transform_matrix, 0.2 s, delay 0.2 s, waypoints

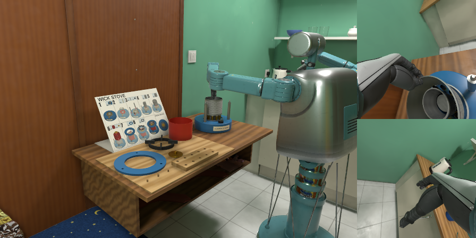R 424 -521 283, 0 0 -100, 88 -48 0, 96, tips 15 -12 123, 21 106 124, 4 106 125. L 644 121 199, -5 0 -100, -77 63 4, 0, tips 15 -41 123, 24 -50 125, 6 -51 124. Base. Camera -561 1283 538, 77 -56 -29, -58 -81 2
right matrix: 0.479 0.878 0.001 0.424 0.878 -0.479 0.000 -0.521 0.000 0.001 -1.000 0.283; gripper: 0.096; thumb: 0.015 -0.012 0.123; index: 0.021 0.106 0.124; middle: 0.004 0.106 0.125
left matrix: -0.630 -0.775 -0.051 0.644 -0.776 0.631 -0.005 0.121 0.036 0.037 -0.999 0.199; gripper: 0.000; thumb: 0.015 -0.041 0.123; index: 0.024 -0.050 0.125; middle: 0.006 -0.051 0.124
base: 0.000 0.000 0.000

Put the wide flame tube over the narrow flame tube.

right matrix: 0.478 0.878 0.004 0.423 0.878 -0.478 0.000 -0.522 0.002 0.003 -1.000 0.283
left matrix: -0.630 -0.775 -0.053 0.644 -0.776 0.631 -0.003 0.121 0.036 0.039 -0.999 0.188; thumb: 0.022 -0.081 0.097; index: 0.016 -0.028 0.112; middle: 0.004 -0.032 0.112
